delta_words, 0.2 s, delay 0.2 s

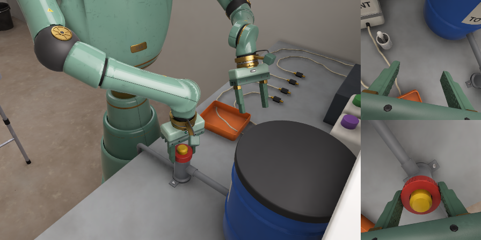R 12 608 545, 0 100 0, -86 0 -51, 58. L 228 526 662, 20 83 -52, -93 -1 -36, 70. Base. Camera 714, 1 66 75, 100 -1 0

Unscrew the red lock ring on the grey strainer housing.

R left 1 up 1 away 3 ccw 53 close 10 L right 0 B500500500
